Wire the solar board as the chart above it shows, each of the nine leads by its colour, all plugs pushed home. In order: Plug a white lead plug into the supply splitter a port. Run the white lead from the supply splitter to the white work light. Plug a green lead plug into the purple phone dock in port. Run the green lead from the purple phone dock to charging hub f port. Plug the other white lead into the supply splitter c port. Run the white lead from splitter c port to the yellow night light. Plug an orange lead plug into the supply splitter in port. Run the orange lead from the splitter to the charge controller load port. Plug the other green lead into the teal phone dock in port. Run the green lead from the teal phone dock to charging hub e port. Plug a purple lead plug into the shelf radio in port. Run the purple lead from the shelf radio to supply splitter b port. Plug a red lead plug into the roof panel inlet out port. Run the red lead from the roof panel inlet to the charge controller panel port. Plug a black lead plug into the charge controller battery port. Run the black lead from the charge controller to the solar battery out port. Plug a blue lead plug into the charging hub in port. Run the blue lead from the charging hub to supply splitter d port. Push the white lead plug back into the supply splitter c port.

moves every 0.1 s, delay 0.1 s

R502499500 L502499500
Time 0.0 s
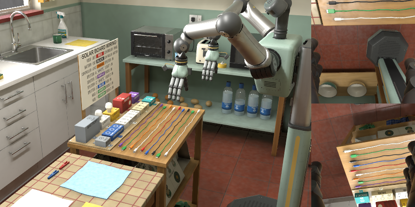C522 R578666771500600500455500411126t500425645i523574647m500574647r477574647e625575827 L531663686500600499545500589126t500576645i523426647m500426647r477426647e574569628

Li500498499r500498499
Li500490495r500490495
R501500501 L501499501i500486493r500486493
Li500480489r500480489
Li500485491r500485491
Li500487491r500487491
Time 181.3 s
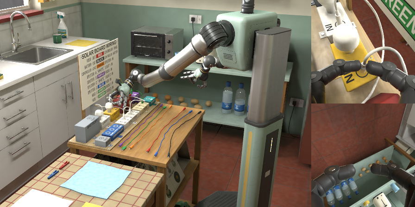C522 R563706836472582550417453530020t500480629i523600631m500518631r477603629e664667834 L432715775439560448434499575006t500513629i523403634m500490631r477403634e516654742

L502506499i500507504r500506505
Li500507504
Li500507504r500503502
Li500507504
Li500507504
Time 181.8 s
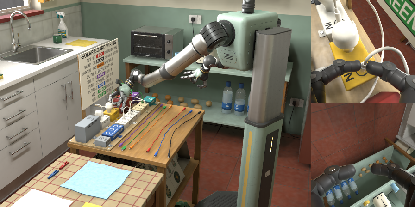C522 R563706836472582550417453530020t500480629i523600631m500518631r477603629e664667834 L432715776439560448434498575006t500513629i523412640m500490631r477411640e517654743

Li500507503r500499499
hold
hold
L500504495
L500504494
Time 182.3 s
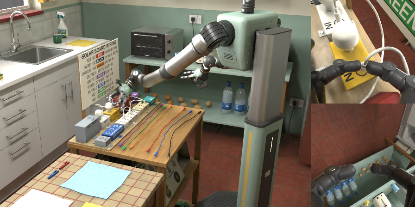C522 R563706836472582550417453530020t500480629i523600631m500518631r477603629e664667834 L432716776439560448434498575006t500513629i523422645m500490631r477415643e517654743

L500505494
L501508495
L502509495
L502510496
L502509496
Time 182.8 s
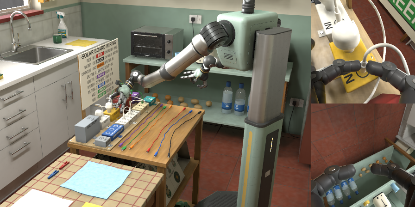C522 R563705836472582550417453530020t500480629i523600631m500518631r477603629e664667834 L432717775439560448434498575006t500513629i523422645m500490631r477416643e517655743

L502508495
L502507495
hold
hold
hold
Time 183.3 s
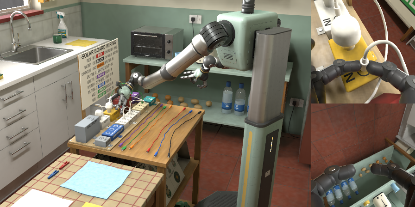C522 R563706836472582550417453530020t500480629i523600631m500518631r477603629e664667834 L432719775439560449434498575006t500514629i523422645m500490630r477416643e518655743

hold
L501501497
L501499499t500490494m500515491
Lt500493496i500493497m500510494
Lt500499499i500487493m500501498r500490494
Lt500504500i500482489m500495500r500485489
Li500486491m500493500
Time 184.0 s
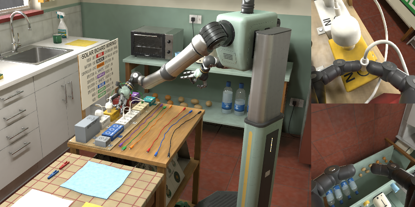C522 R563706836472582550417453530020t500480629i523600631m500518631r477603629e664667834 L432719775439561448434498575006t500514629i523417642m500490630r477415642e518655744

Lt500504500i500489492m500493501
Lt500503500i500493495m500496501r500494495
Lt500503500i500494496m500499500r500495496
L501497500t500502500i500496497
L501490500
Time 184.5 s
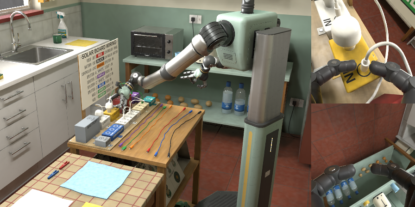C522 R563705836472582550417453530020t500480629i523600631m500518631r477603629e664667834 L432719775440560448434499575017t500518629i523401632m500483631r477404635e518655744

L501484500r500496496
L501488499t500499500r500496497
L501495500
Lr500496497
Lr500498498
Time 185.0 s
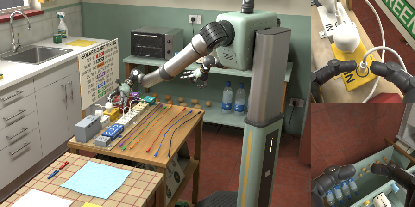C522 R563705836473582550417453530020t500480629i523600631m500518631r477603629e664667834 L432715775439560448434499575018t500519629i523398629m500484630r477399631e516654743

hold
hold
L500499497r500498498
L499500495t500499500m500502500r500498498
Lt500495500m500505500
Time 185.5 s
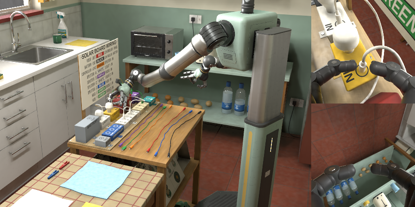C522 R563706836472582550417453530020t500480629i523600631m500518631r477603629e664667834 L432715775439560448434499575017t500518629i523398629m500484630r477399631e516654743

L500499498
Lm500505500
Lt500496500m500505500
Lm500505500
Lt500497500m500505500
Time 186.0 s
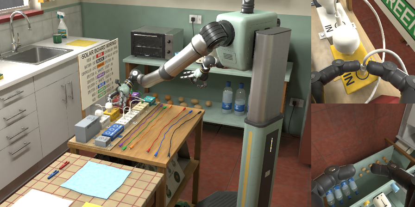C522 R563706836472582550417453530020t500480629i523600631m500518631r477603629e664667834 L432715775439560448434499575007t500514629i523398629m500489631r477400631e516654742

Lt500500499m500503498r500498498
Lt500496497i500504504m500508494r500501500
Lt500493494i500506505m500513490r500503503
Lt500491494i500506505m500514490r500506504
L502499500t500490494i500506505m500515490r500506504
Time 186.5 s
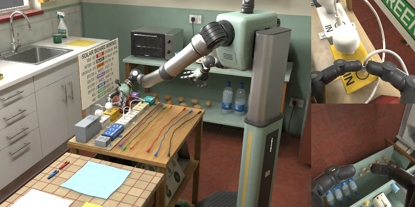C522 R563706836473582550417453530020t500480629i523600631m500518631r477603629e664667834 L432715775439560448434499575005t500513629i523402633m500491631r477403634e516654742

L503501501i500506505r500506504
L503503500i500507505r500507504
L503505498m500514491r500507504
Lr500507504
L503504499t500492496i500504502r500507504
